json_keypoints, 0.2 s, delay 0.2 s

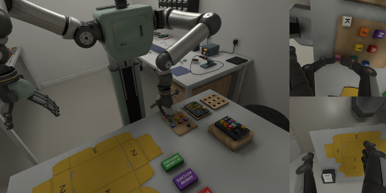R 420 -525 263, 0 0 -100, 0 100 0, 126, tips 0 -75 145, 23 74 147, 0 74 147, -23 74 147. L 437 9 14, 0 -1 -100, 100 7 0, 9, tips 0 14 130, 23 -102 129, 0 -12 132, -23 -103 129. Base. Camera 998 -339 603, -76 33 -56, 46 88 -10
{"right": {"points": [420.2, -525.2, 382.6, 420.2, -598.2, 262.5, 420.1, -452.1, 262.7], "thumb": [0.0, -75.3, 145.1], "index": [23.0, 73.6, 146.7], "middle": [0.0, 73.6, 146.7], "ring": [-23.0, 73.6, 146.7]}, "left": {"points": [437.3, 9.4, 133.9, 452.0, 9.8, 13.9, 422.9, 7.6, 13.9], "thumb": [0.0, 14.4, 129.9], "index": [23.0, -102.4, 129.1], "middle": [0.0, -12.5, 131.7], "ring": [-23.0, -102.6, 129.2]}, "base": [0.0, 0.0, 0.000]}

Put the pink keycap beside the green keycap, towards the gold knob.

{"right": {"points": [420.2, -525.1, 382.6, 420.3, -598.1, 262.6, 420.2, -452.0, 262.6]}, "left": {"points": [437.5, 9.1, 139.5, 447.6, 9.2, 19.5, 427.6, 7.7, 19.5], "thumb": [0.0, 7.6, 125.4], "index": [23.0, -92.9, 137.2], "middle": [0.0, -0.9, 124.3], "ring": [-23.0, -93.3, 136.7]}}
